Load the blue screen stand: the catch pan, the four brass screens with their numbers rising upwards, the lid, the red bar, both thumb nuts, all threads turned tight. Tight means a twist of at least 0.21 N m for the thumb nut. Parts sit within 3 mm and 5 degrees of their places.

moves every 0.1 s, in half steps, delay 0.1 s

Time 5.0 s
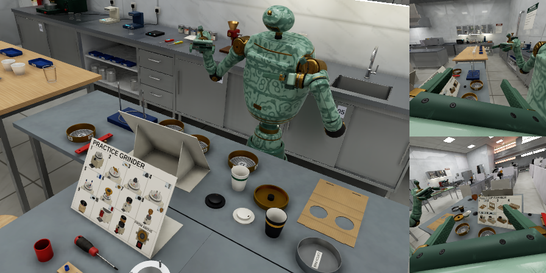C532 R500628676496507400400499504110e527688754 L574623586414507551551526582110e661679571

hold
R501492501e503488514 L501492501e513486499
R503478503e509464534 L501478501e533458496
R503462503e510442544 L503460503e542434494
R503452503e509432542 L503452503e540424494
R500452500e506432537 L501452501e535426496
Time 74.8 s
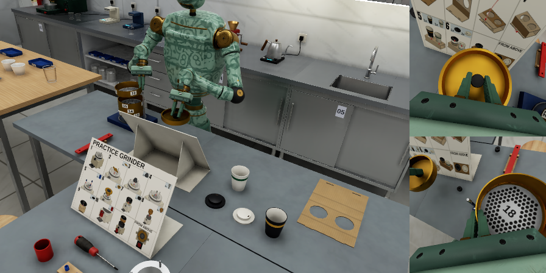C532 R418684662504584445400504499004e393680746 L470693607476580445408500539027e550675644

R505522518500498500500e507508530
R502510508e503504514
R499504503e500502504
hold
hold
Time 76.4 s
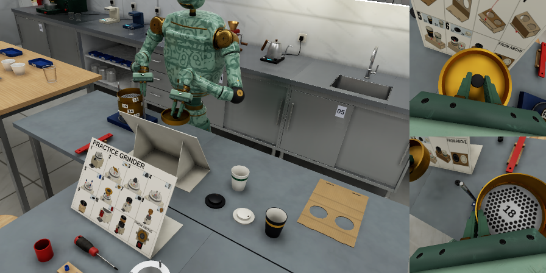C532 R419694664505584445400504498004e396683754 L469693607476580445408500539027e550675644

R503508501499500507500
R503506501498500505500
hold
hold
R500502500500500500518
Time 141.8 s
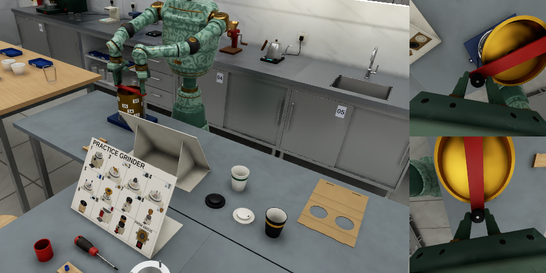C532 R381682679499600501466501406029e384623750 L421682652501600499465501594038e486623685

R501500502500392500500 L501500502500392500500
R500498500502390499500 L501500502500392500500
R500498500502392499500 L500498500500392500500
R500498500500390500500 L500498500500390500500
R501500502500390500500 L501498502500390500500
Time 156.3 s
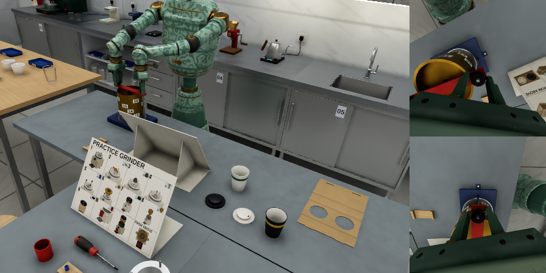C532 R381683678499600501523499597038e386626750 L421683652500600500545499411038e486620685

R498498501500388500500 L501498502500388500500
R500498500500388500500 L501498502502388499500
R501498502500388500500 L502500499502388499500
R501500502500392500500 L501500502500392500500
R500500500500408500500 L501500502500408500500
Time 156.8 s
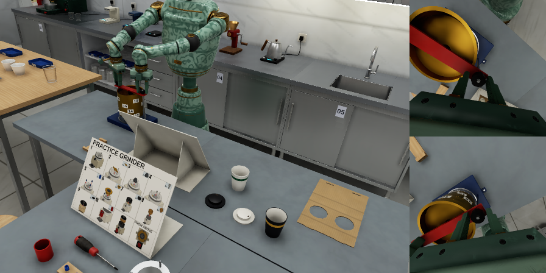C532 R381683679499600501430499571038e386627750 L421683652501600500600499491038e485618684

R500500500500434500462e499494498 L501498502500434500462
R501498502501486502500 L500498500500484500500
R501498502500536500500 L498498501500534500500
R501498502500576500500 L498498501500576500500
R500498500500600500500 L498498501501602502500e500500500
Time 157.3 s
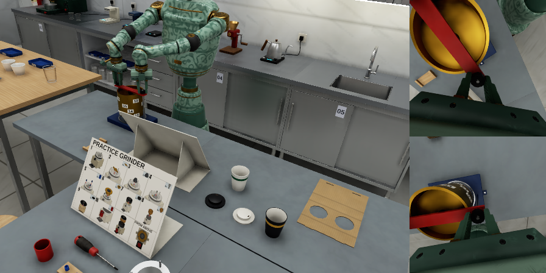C532 R381683679499600501423499563028e386626750 L422683652501600500600499502028e486618684

R500498500500608500500 L498498501501612502500
R500498500498610501500 L498498501499610503500
R500498500498610501500 L498498501499612503500
R500498500498610501500 L498498501501612502500
R500498500498610501500 L498498501501610502500
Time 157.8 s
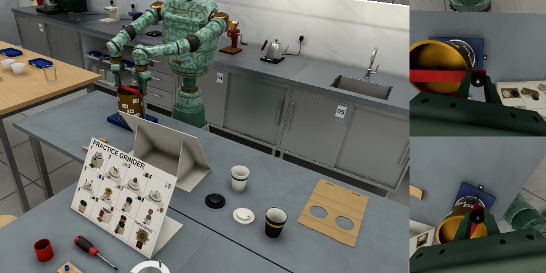C532 R381683679499600501501499600028e386626750 L422683652501600499563499423028e486619684

R500498500498608501500e494494501 L498498501501608502500
R500498500498610501500 L497498499501610502500
R500498500498610501500 L497498499501610502500e501496502
R500498500498610501500 L497498499501610502500
R500498500498610501500 L497498499501612502500
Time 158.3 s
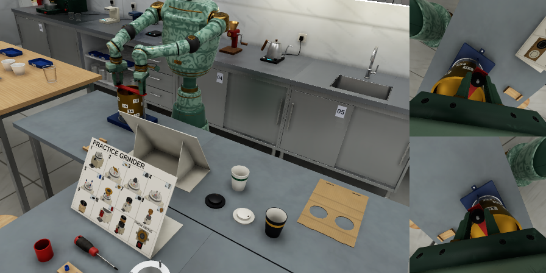C532 R381683679499600502584500554028e385625750 L422683652501600499471500404028e485620685

R500498500498610501500 L497498499501610502500
R500498500498610501500 L499498498501608502500
R500498500498610501500 L499498498501610502500
R500498500499610503500 L499498498501612502500
R500498500499610503500 L497498499501610502500
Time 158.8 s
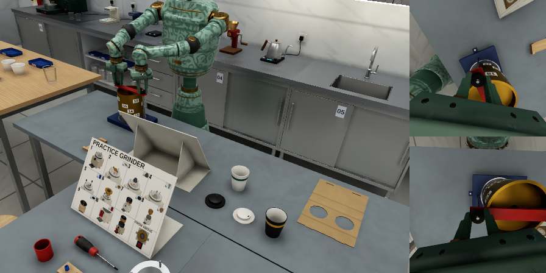C532 R381683679499600501591501459028e385625750 L422683652501600500404501473028e485622685

R500500500498610501500 L497498499498610501500
R500500500498612501500e496492500 L497498499498612501500e502498499
R498500501500608500500 L497498499499610503500
R498500501500592500500 L497498499501592502500
R500500500500572500500 L498498501500572500500
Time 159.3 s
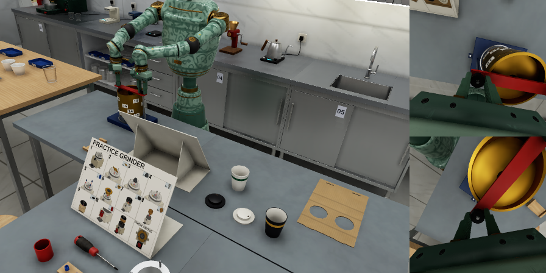C532 R381683679499600501520501402028e384624750 L421683652501600499422501563029e485622685

R501500502500544500500 L501498502500542500500
L501498502
hold
L500498500500502500500
hold
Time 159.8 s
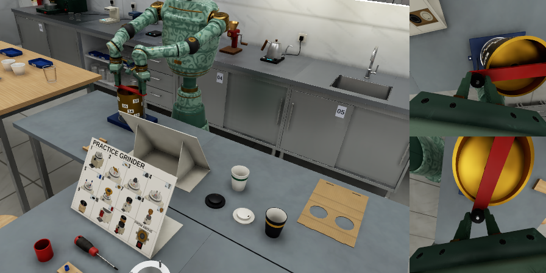C532 R381683679499600501494501400029e384624750 L421683652501600500440501580029e485623686

hold
R500498500500516500500 L501498502498514501500
R500498500500530500500 L501498502498528501500
R501498502500536500500 L501498502500536500500
R503498501498534501500 L500498500500536500500
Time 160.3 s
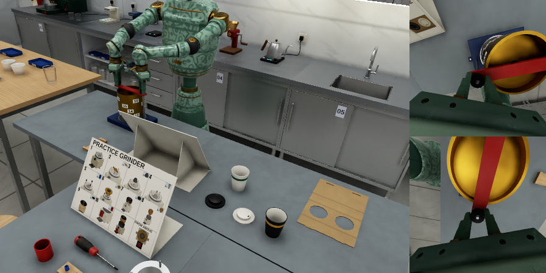C532 R380683679499600501481501402029e384624750 L421683652501600499450501587029e485623686

R500498500500522500500 L501498502500524500500
R500498500500510500500
L503498501
hold
R500498500500502500522 L503498501500504500522
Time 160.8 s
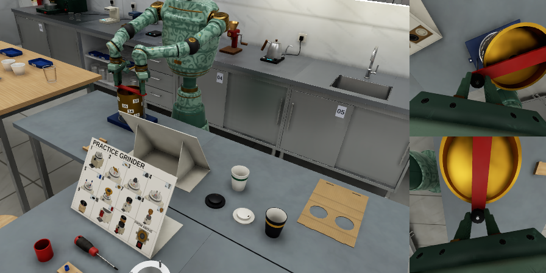C532 R381683679499600501470501405028e384624750 L421683652501600499461501592029e485623686

hold
L501498502
hold
R501498502
R501492502 L501492502
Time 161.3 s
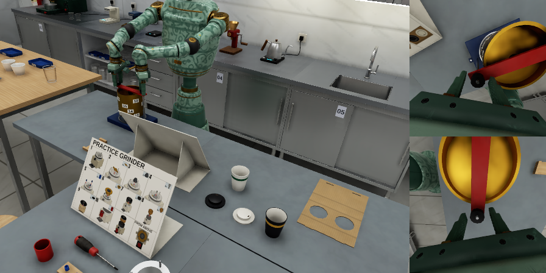C532 R381683678499600501469501405050e385624750 L421683652501600499463501593051e485623686

R499484503 L503484501
R497470506 L506470499
R492460511 L513458495
R476452524 L530450489
R465450537 L550450483
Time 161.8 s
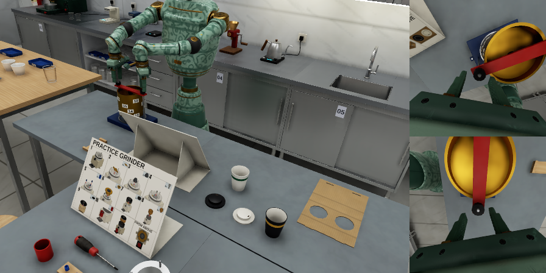C532 R378675681499600501469501405050e380621753 L424674651500600499463501593051e490621682

R454456547 L563456478e565484464
R454466549 L563466478
R462476540501500502500 L552476482
R477486526 L532486488
R489494513 L515494494
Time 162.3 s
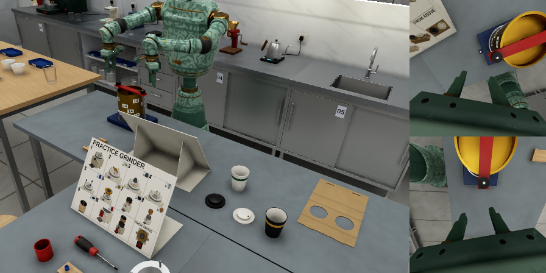C532 R368667691499600501469500405050e368619762 L437667646500600499463501593051e503618676

L506498499
hold
hold
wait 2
L498498501
hold
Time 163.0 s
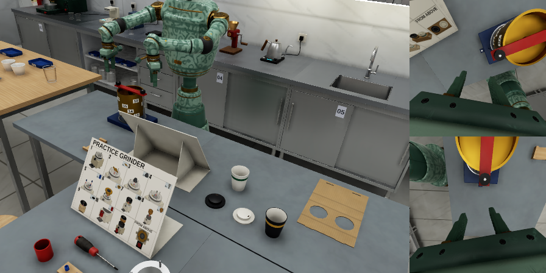C532 R368667691499600501469501405050e368619763 L438666645501600499463501593051e504618675

hold
hold
hold
hold
hold
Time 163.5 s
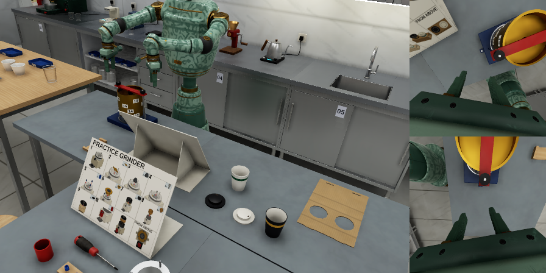C532 R368667691499600501469501405050e368619763 L438666645501600499463501593051e504618675

hold
hold
hold
hold
hold
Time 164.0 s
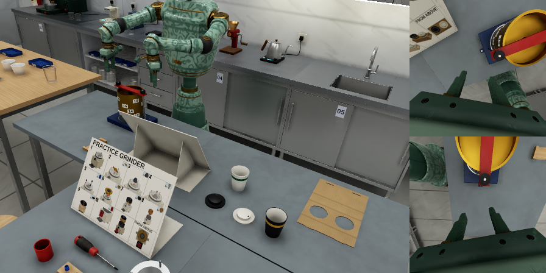C532 R368667691499600501469501405050e368619763 L438666645501600499463501593051e504618675

done
